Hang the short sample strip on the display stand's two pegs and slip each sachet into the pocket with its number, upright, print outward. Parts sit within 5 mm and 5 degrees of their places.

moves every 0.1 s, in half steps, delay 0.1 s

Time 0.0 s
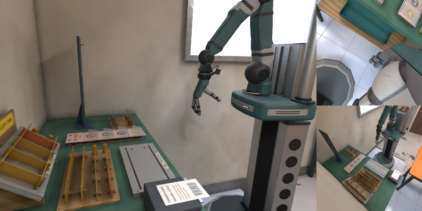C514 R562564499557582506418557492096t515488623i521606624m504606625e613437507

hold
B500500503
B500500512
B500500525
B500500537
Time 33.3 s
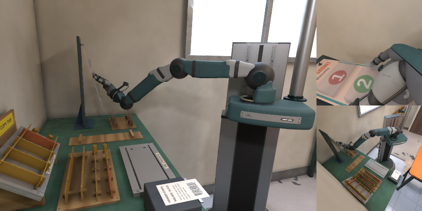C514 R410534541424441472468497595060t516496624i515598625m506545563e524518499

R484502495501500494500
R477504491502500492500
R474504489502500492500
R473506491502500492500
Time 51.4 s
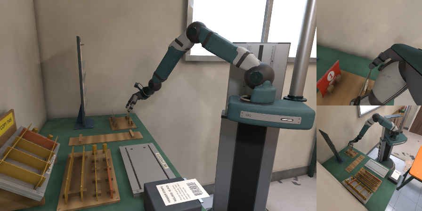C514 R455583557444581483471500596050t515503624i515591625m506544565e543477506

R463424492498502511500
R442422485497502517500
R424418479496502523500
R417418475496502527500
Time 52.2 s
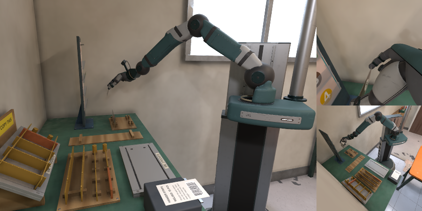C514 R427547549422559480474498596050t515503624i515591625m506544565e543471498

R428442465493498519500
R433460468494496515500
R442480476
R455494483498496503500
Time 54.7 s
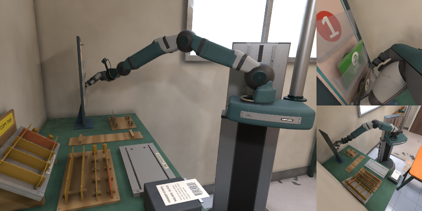C514 R401545537419551472468500595051t515502624i515593626m506544565e530488494

Ri500507500m500500506
Rm500500506
Rt500499500m500500506
R509496501501500498500i500499500m500500504
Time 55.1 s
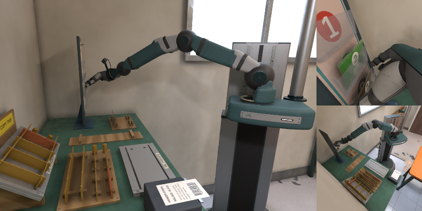C514 R401545537419551472468500595064t515493624i515601625m506543569e530488494

R526492506501502498500m500500503
R547494511
R563506511502504501500
R574528504502504501500
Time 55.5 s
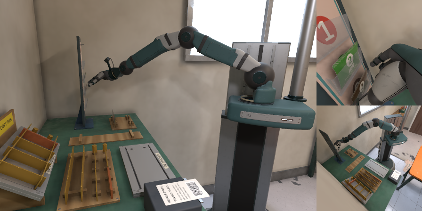C514 R406544539419552473469500595064t515493624i515600625m506543574e533483495

R579552491500504500500
R588568480499504502500
R595576472
R595574468499502502500
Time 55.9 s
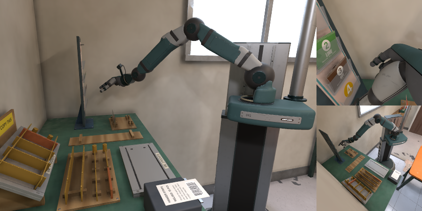C514 R423554538417551476472499596064t515493624i515600625m506543574e538474495

R595568465498502503500
R583564465
R565564468
R542562476497500501500
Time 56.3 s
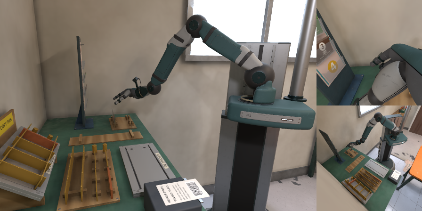C514 R443568531416549478473498596064t515493624i515600625m506543574e540472495

R518554485
R502538492
hold
hold
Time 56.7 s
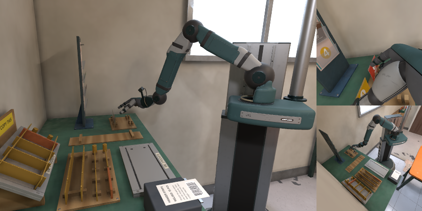C514 R448579528415548477473499596064t515493624i515600625m506543574e537478496

hold
R500500500
R494508499
R486520496501498498500
R478530494
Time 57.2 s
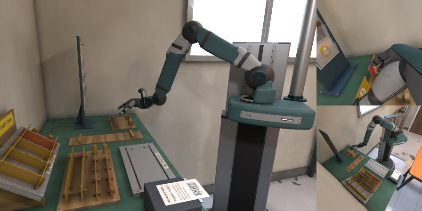C514 R448580528415548477473500596064t515493624i515600625m506543574e536478496

R478530494500498500500
R480528495500498500500
R482524494500498500500
R489518496
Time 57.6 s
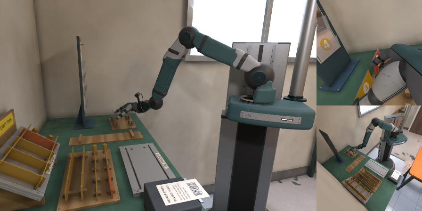C514 R443586526416549475471499596064t515493624i515600625m506543574e533485496

R495508497
hold
hold
hold
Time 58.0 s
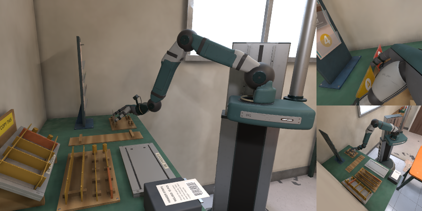C514 R442588526416549475471500596064t515493624i515600625m506543574e531487496

Rt500512500i500487500
hold
Rt500511500i500489500
Rt500499500i501500500
Rt500503501i500496501m500500499
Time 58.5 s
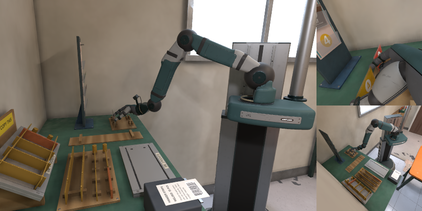C514 R442588526416549475471500596051t515501624i515591625m506543574e531487496

Rt500505501i500494501m500500497
Rt500507501i500493501
Rm500500497
Rm500500497
Rm500500497
Rm500500497
R500488500
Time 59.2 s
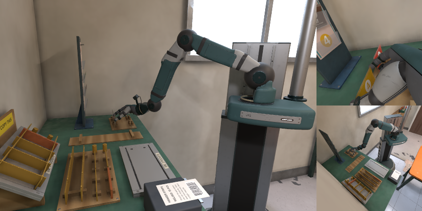C514 R442588526416549475471500596051t515501625i515590626m506544569e531487496

R500468500m500500497
R495448504499502502500
R486434508499502506500
R467428520496504514500
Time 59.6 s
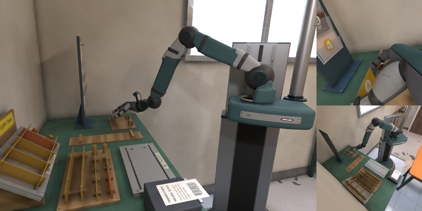C514 R441582526416548475471500596051t515501625i515590626m506544565e533482495

R442428536494508526500
R425428549490510538500
R417430556488508544500
R418438549487506541500
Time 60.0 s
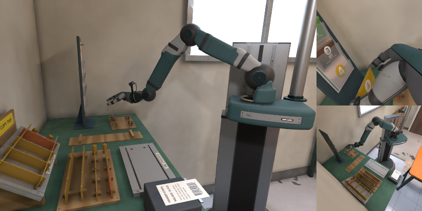C514 R432568531409535476475499597050t515501625i515590626m506543565e534482496

R422450535492502534500
R430466517493500524500
R443484502497498512500
R464496495500498504500
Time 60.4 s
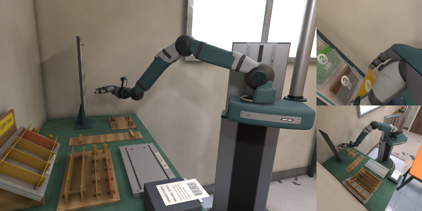C514 R414555540403508478478500597050t515501625i515590626m506543565e529494497

R483500497
hold
hold
R502502501
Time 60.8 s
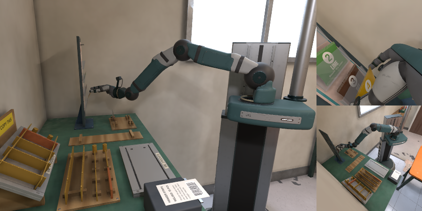C514 R407553539403504476476500597050t515501625i515590626m506543565e527498497

hold
hold
R500502500t501506500m500501499
hold
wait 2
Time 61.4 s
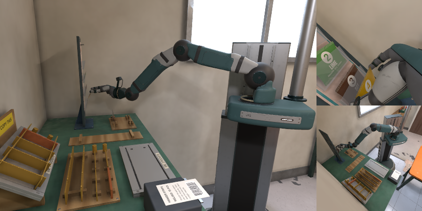C514 R407554539403504476476500597051t515501625i515590626m506544564e527498497

hold
R490502497497500505500
R481506493495498509500
R481514493497498501500
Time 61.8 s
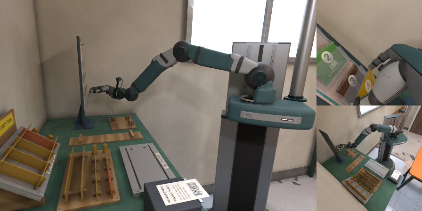C514 R406554539403502476476501597051t515501625i515590626m506544564e527499497

R488520497502500492500
R494518499504500489500
R494514499504500486500
R494514499505498484500
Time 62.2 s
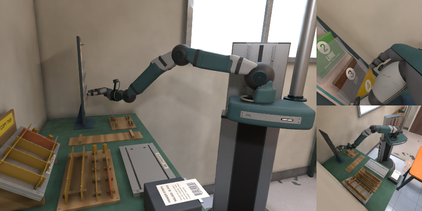C514 R403558538403507475475501597051t515501625i515590626m506544564e526503497

R494512499505498484500
R494510499504498486500
R494510499504498486500
R494510499504498486500
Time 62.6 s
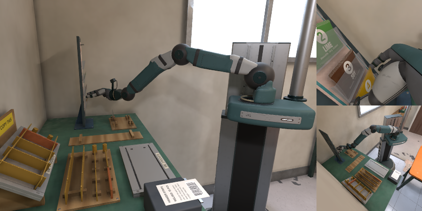C514 R402561538405518474474501597051t515501625i515590626m506544564e526503496

R494508499504498486500
hold
hold
R500500500
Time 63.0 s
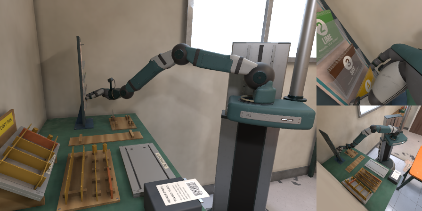C514 R401563538407526474473501596051t515501625i515590626m506544564e526502496

hold
Rt500505500i500495500
Rt500502500i500498500
Rt500499500i500501500
Rt500497500i500503500
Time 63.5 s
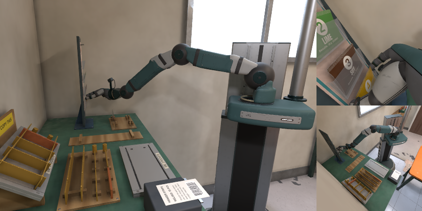C514 R401563538407526474473501596051t515501624i515590626m506544564e526502496

Rt500495500i500505500
Rt500493500i500508500m500499504
Rt500495500m500500506
Rt500498500m500500506
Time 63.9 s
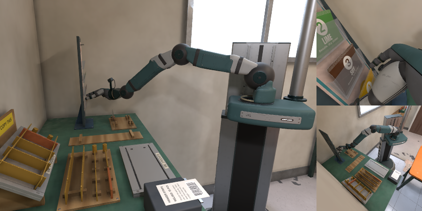C514 R401563538407526474473501596060t515495624i515597626m506544565e526502496

R504500500m500500506
R518494506
R535488511501502498500m500500503
R552490521504504493500
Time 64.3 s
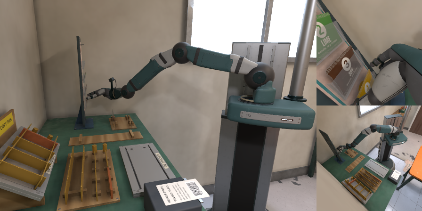C514 R402563538407526474474501596063t515493624i515600626m506544573e526501496

R566494529506504485500
R580506537511504474500
R589516542513502461500
R594526541513500454500
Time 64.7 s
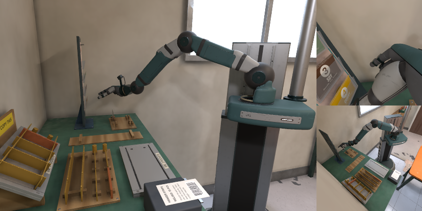C514 R416562544410537479477499597063t515493624i515600626m506544574e532489499

R594534537513496454500
R580544526509496461500
R561552515505496471500
R533552507502496480500
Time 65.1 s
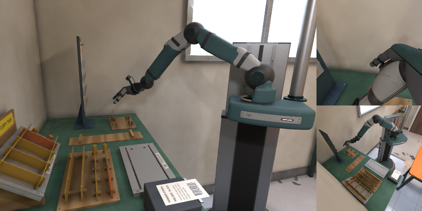C514 R438572552427566482475498597063t515493624i515600626m506544574e539479502

R511544502
R500528500
R500510500
hold
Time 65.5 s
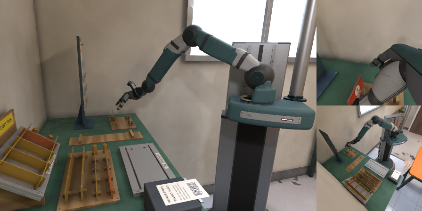C514 R440580552431570481473499596063t515493624i515600626m506544574e538481504

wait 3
R500498500
hold
R500498500
hold
